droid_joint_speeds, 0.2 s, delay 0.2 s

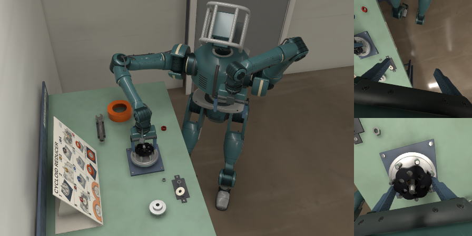R joints 111 47 -120 98 -78 74 16, 483 -249 81, 1 0 -100, 50 -86 0, 89. L joints 157 19 -133 92 -30 85 -135, 401 113 346, 0 0 -100, 0 100 0, 110. Torso joints 370. Base. Camera 1600 222 1408, -70 -20 -68, -29 96 3

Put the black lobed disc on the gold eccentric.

[-0.03, -0.03, 0.00, -0.04, 0.00, -0.02, 0.00, 0.28, 0.00, 0.00, 0.00, 0.00, 0.00, 0.00, 0.00, 0.00, 0.000, 0.000, 0.000, 0.00]
